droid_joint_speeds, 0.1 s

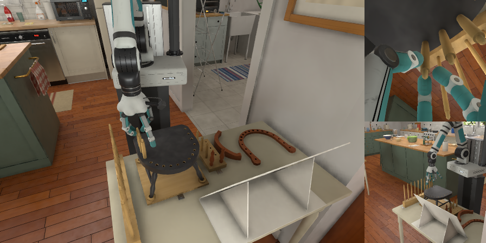R joints 1 10 137 -1 33 77, 413 -8 228, -1 -1 -100, 22 -97 1, 19, tips 0 -17 146, 97 -32 141, 10 14 146, -11 14 146, -102 -33 138. Torso joints 711. Base. Camera 996 66 662, -81 12 -58, 15 99 0

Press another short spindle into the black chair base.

[-0.07, -0.53, -0.08, 0.00, 0.61, 0.08, 0.87, 0.000, 0.000, 0.000, 0.047, -0.017, -0.032, 0.000, 0.000, 0.000, 0.000, 0.000, 0.000, -0.014, -0.001, -0.014, 0.000, 0.000, 0.000, 0.00]
